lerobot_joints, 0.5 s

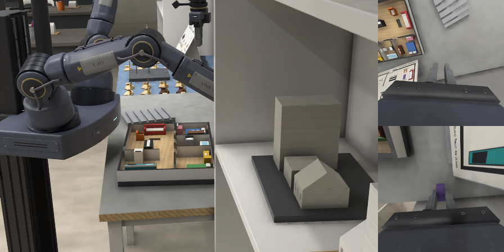R joints -10 77 -18 46 -7 58 78, 662 -158 51, 3 -6 -100, 94 35 1, 19. L joints 42 8 22 91 -23 74 -16, 387 431 335, 0 0 -100, 0 100 0, 16. Torso joints 591. Base. Camera 867 -1549 709, -24 91 -33, 97 25 -2
{"right_j1.pos": -9.6, "right_j2.pos": 77.0, "right_j3.pos": -17.9, "right_j4.pos": 45.7, "right_j5.pos": -7.2, "right_j6.pos": 58.4, "right_j7.pos": 78.5, "right_grip.pos": 17, "left_j1.pos": 42.4, "left_j2.pos": 8.5, "left_j3.pos": 21.8, "left_j4.pos": 91.5, "left_j5.pos": -22.6, "left_j6.pos": 74.5, "left_j7.pos": -16.0, "left_grip.pos": 15, "t1.pos": 590.5, "forward.pos": 0.0, "left.pos": 0.0, "turn_left.pos": 0.0}

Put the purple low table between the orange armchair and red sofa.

{"right_j1.pos": -15.1, "right_j2.pos": 68.6, "right_j3.pos": -18.9, "right_j4.pos": 61.3, "right_j5.pos": -7.5, "right_j6.pos": 52.9, "right_j7.pos": 81.8, "right_grip.pos": 0, "left_j1.pos": 42.4, "left_j2.pos": 8.5, "left_j3.pos": 21.8, "left_j4.pos": 91.5, "left_j5.pos": -22.6, "left_j6.pos": 74.5, "left_j7.pos": -16.0, "left_grip.pos": 15, "t1.pos": 590.5, "forward.pos": 0.1, "left.pos": 0.0, "turn_left.pos": 0.0}
